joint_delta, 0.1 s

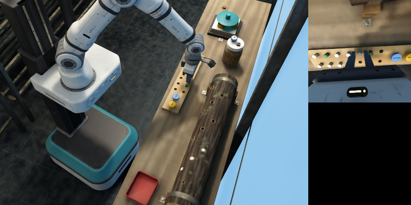R joints -33 33 107 0 41 22, 494 282 36, 0 0 -100, 19 -98 0, 26. Torso joints 478. Base. Camera 839 -567 1161, -30 47 -83, 84 54 0

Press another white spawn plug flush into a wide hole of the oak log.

R500503500500497500500 B500500500
